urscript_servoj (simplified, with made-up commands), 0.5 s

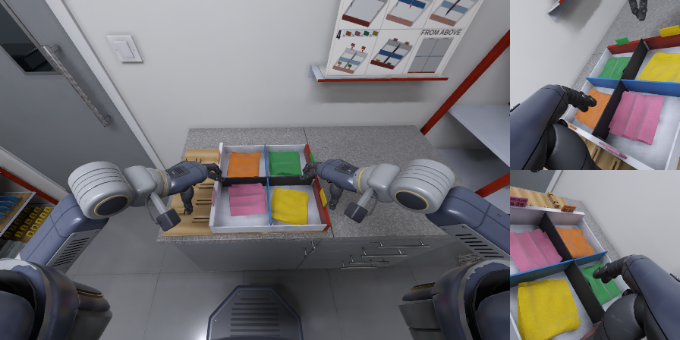R joints 84 74 -90 133 67 -56 14, 383 -176 197, 12 8 -99, 81 57 15, 96, tips 15 -10 124, 24 101 126, 6 104 126, -10 40 66, -21 39 59. L joints 74 54 -79 137 59 -77 13, 368 133 209, 13 -10 -99, -78 61 -17, 96, tips 15 12 123, 24 -104 125, 7 -106 126, -10 -40 66, -21 -39 60. Torso joints 658. Base. Head 0 52. Camera 108 0 642, 61 0 -79, 0 -100 0
right: servoj([1.4736, 1.2931, -1.5727, 2.3203, 1.1759, -0.9810, 0.2511])
right: rq_move(0)
right: set_thumb([0.015, -0.010, 0.124])
right: set_index([0.024, 0.101, 0.126])
right: set_middle([0.006, 0.104, 0.126])
right: set_ring([-0.010, 0.040, 0.066])
right: set_little([-0.021, 0.039, 0.059])
left: servoj([1.2961, 0.9339, -1.3764, 2.3936, 1.0214, -1.3511, 0.2275])
left: rq_move(0)
left: set_thumb([0.015, 0.012, 0.123])
left: set_index([0.024, -0.104, 0.125])
left: set_middle([0.007, -0.106, 0.126])
left: set_ring([-0.010, -0.040, 0.066])
left: set_little([-0.021, -0.039, 0.060])
set_torso([0.658])
set_base([0.000, 0.000, 0.0000])
set_head([-0.0004, 0.9076])

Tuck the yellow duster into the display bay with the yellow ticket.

right: servoj([1.6358, 1.2955, -1.5992, 2.4315, 1.2240, -0.9527, 0.1920])
right: set_thumb([0.015, -0.012, 0.123])
right: set_index([0.024, 0.105, 0.125])
right: set_middle([0.006, 0.105, 0.126])
left: servoj([1.4269, 0.9082, -1.3963, 2.4600, 1.0527, -1.3622, 0.1904])
left: set_index([0.024, -0.105, 0.125])
left: set_ring([-0.010, -0.041, 0.066])
